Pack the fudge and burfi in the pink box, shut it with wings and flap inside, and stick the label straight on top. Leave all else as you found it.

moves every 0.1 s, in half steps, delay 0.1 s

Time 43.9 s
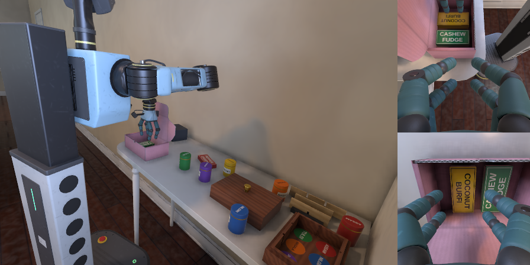C519 R448587483499600500430499572057t519464631i519537631m481537631r481464631e509509447 L404571519544577454428500431020t519518631i519482631m481482631r481518631e311510511

B471546457
B470549454
B471547456
B476539463
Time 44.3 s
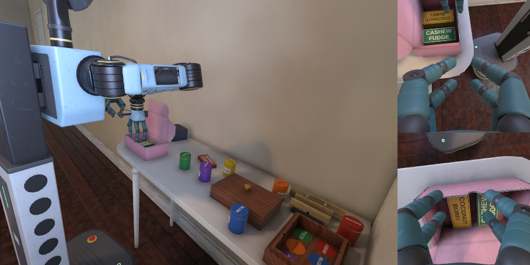C519 R432587476500600500440500580057t519464631i519537631m481537631r481464631e490509432 L393571516539576449420501441020t519518631i519482631m481482631r481518631e301510521

B482528473
B491514486
hold
hold
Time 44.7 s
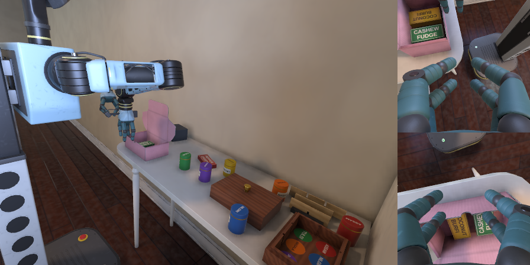C519 R424587473500600500445500584057t519464631i519537631m481537631r481464631e481509426 L388571516535576446416501446020t519518631i519482631m481482631r481518631e298509526

hold
hold
hold
L497498498500500500500
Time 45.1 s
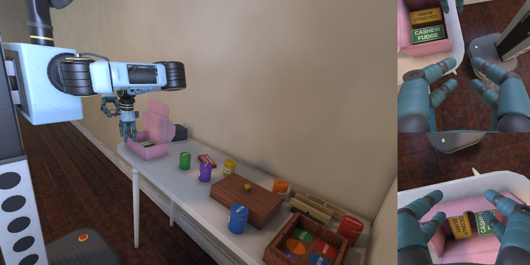C519 R425587473500600500445500584057t519464631i519537631m481537631r481464631e482509427 L389571516535577446416500446020t519518631i519482631m481482631r481518631e298510525

hold
hold
R510476507503514500500t500505500i500495500m500495500r500505500 L517506490500498500500t500495500i500504501m500504501r500496501
R518450516506530499500 L532512484502494501500
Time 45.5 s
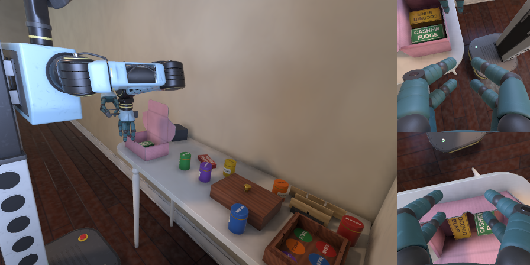C519 R425587473500600500445500583057t519464631i519537631m481537631r481464631e481509427 L389571516535576446416500446020t519518631i519482631m481482631r481518631e298509525

R530420527507550500500t500505500i500495500m500495500r500505500 L550520477502490501500t500495500i500504500m500504500r500496500
R539398534508564499500t500505500i500495500m500495500r500505500 L565526474502488501500t500495500i500506500m500506500r500494500
R548382539510576500500t500505500i500495500m500495500r500505500 L574530468502486501500t500495500i500506500m500506500r500494500
R553370542511582498500t500505500i500495500m500495500r500505500e502440474 L580534467502484501500t500495500i500505500m500505500r500495500
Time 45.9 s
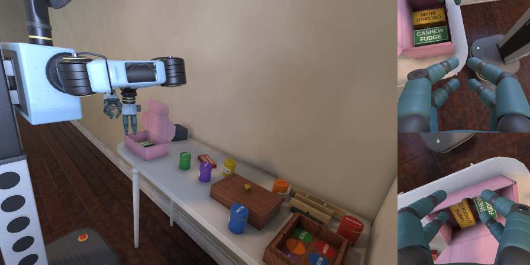C519 R428577477500600503463497593046t519470631i519532631m481532631r481469631e483505424 L395574514536577448418500443009t519512631i519487631m481487631r481513631e303509528

R558366543511586498500t500505500i500495500m500494500r500505500e498438476 L581534466502484501500t500495500i500505500m500505500r500494500
R558364546511588498500t500505500i500495500m500494500r500505500e492436481 L582534467503484500500t500496500i500506500m500506500r500494500
R562370551513588500500t500505500i500494500m500494500r500505500e487442490 L574532468503486500500t500495497i500509496m500509496r500491496e576494515
R562382557513588500500t500505500i500494500m500494500r500505500 L566526472503488500500t500486493i500521489m500520489r500480489e568494513
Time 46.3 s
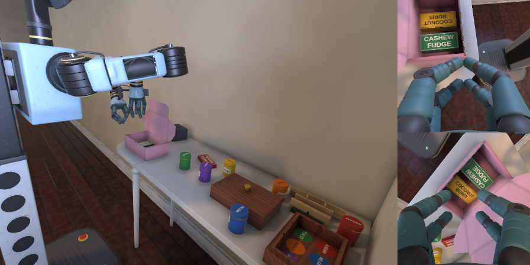C519 R437558484504600508507492599034t519476631i519526631m481525631r481475631e483496420 L407579509539578451422499437000t519506631i519492632m481493632r481507632e314509532

R564410561511580498500t500505500i500494500m500494500r500505500 L554522478503488500500t500491496i500513494m500513494r500487494
R563438562511572498500t500505500i500494500m500494500r500505500 L544518481502490501500t500496499i500505498m500505498r500495498
R558466556508560499500t500505500i500494500m500494500r500505500 L538516483502492501500t500497499i500504498m500504498r500496498
R551484548508548499500t500505500i500494500m500494500r500505500 L534512485502494501500t500497499r500496498
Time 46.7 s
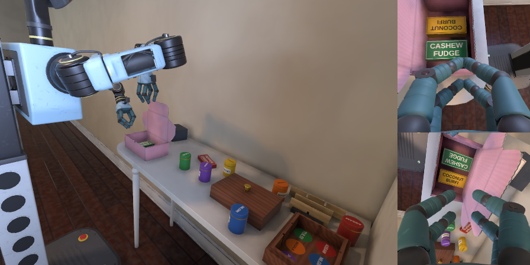C519 R448541495508599511552486584019t519483631i519518631m481518631r481481631e480489421 L417584505542579454427499432000t519505631i519493631m481494631r481506631e325508534

R542498537507536498500t500505500i500494500m500494500r500505500 L528510486503494500500
R534504528504528498500t500505500i500494500m500494500r500505500 L522508487t500498499m500504498
R522504517504518498500t500505500i500494500m500494500r500505500 L514506491501496498500r500496498
Rt500505500i500494500m500494500r500505500
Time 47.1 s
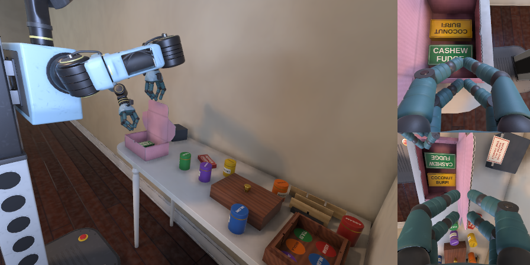C519 R454540500511599512567484573007t519489631i519512631m481512631r481486631e479489423 L422585504543579456429500430000t519506631i519493631m481494631r481506631e329508534

Rt500505500i500494500m500494500r500505500
R501500498t500504500r500505500 Li500504498
Rr500505500
Rt500504498i500493497m500493497r500506498
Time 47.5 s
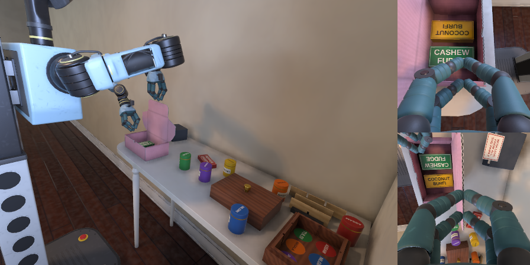C519 R456541502512598513570483569000t519493631i519507632m481506632r481491632e478490424 L422586503544579457429500429000t519506631i519493631m481494631r481506631e330509534

R501502498t500505498i500492497m500493497r500506497 L500500497
R500508500m500494497 L498506499
R499516502i500492497m500494497 L498512499
R499520502 L498518499
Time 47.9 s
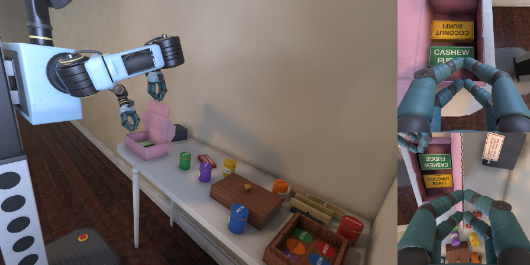C519 R456542502512598513570483569000t519494631i519506632m481505631r481493631e478490424 L422586503544579457429500429000t519506631i519493631m481494631r481506631e330509534

R497522500498500499500t500504498i500493496 L498518499r500497498
R492516491496500502500i500493497 Lm500503498
R482510481495500504500t500503498i500494497e500498500
R470508467498500503500t500505498i500491496m500491496r500509496
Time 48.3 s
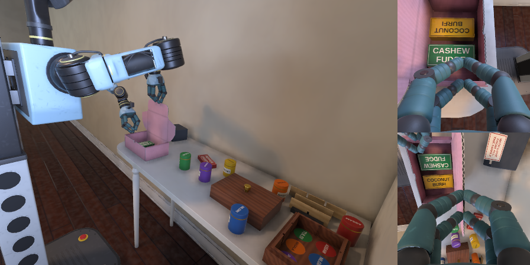C519 R455544502512599512570483570000t519495631i519505631m481505631r481492631e479491425 L422589503544579457429500429000t519506631i519493631m481494630r481507630e330510534

R460510457502500497500 Li500504498
R451518448509500492500 L498504499499500502500t500498499
R445526444514500485500i500491496m500491496
R443538442520500480500t500506498
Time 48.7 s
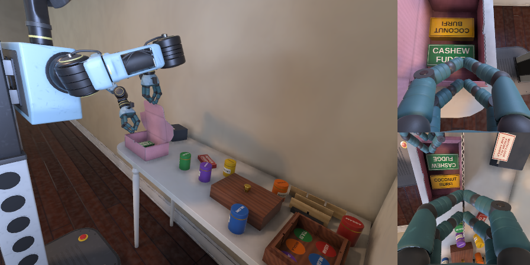C519 R449545496514598514569481569000t519495631i519504631m481504631r481493631e479490422 L422589503544579457429500429000t519506631i519493631m481493630r481506630e331510534

R445548444529500472500e500484487
R453560450535500464500e490482503
R460570457542500457500
R471574468546500452500 Lt500499499
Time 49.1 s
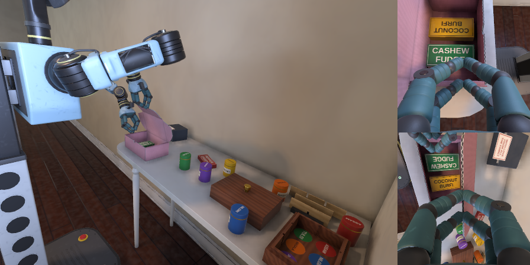C519 R442551488529591528565459565000t519495631i519504631m481503630r481494631e480487420 L422589503544579457429500429000t519506631i519493631m481493630r481506630e331510534

R480570477549498452500 Lm500504499r500497499
R490566487552498451500
R497564498552498451500e433526597 Lt500498499i500503498
R507560508552498451500e426538599
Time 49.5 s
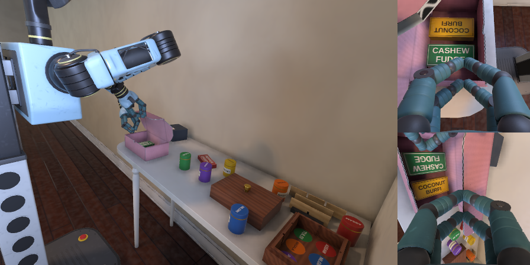C519 R439562485551571549550430551000t519496631i519504631m481504631r481493631e474487428 L422589503543579456429500429000t519506631i519493631m481493630r481507630e331510534

R514556515550498453500e424550595
R520550523548498456500e428560583
R525544526544498458500e434562571
R520530520533498470500t500506497
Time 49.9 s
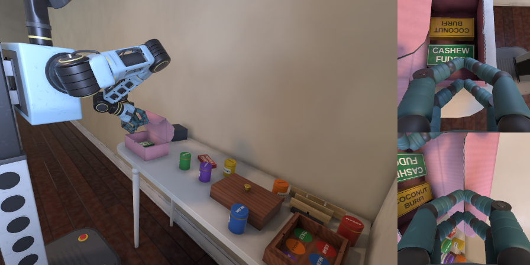C519 R442569488565542564530409530000t519495632i519505631m481504631r481493631e463493443 L422589503543579456429500429000t519506630i519493630m481493630r481507630e331510534

R513518512
Lm500504499
R502504501
Rt500505498i500493497m500494498r500506498
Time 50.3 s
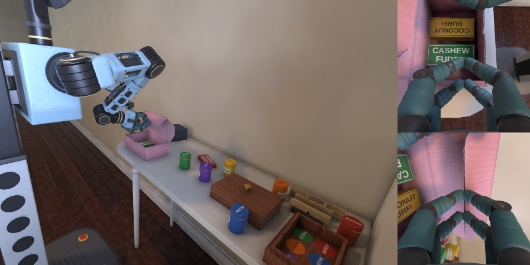C519 R444572490568528568520404520000t519494632i519506631m481504631r481493631e457500449 L422589503543579456429500429000t519506630i519493630m481494630r481507630e331510534

Rt500504498i500494497r500505498
R498498496
R486492475t500503498i500494497m500494497 Li500504499
R478490456498498503500
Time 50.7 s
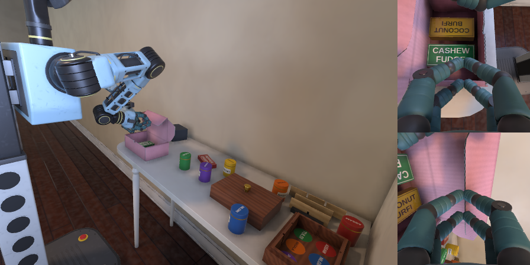C519 R444572490568528568520404519000t519494631i519506631m481505632r481492631e457500449 L422589503544579456429500429000t519506630i519493630m481494630r481507630e331510534

R491516468493492522500
R519546492486482545500i500495497m500495497e585494436 L500502497
R550562503482476564500i500495498r500505498e639494377 L498490499
R572562494479470574500e671498311 L498476503
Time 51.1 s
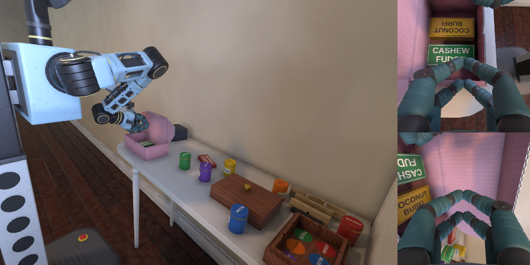C519 R444576487560539570530408525000t519493631i519506631m481505631r481492631e461500446 L422589503544579456429500429000t519506630i519493631m481494630r481507630e331510534

R590544467478468579500i500496498m500496498e668500241 L493466522500502497500
R599528441478466579500t500503499r500504498e633502195 L486464542499502494500
R595510426480468573500e581514188 L481468558498500493500
R585500423484472565500e530532216 L476474565498500493500
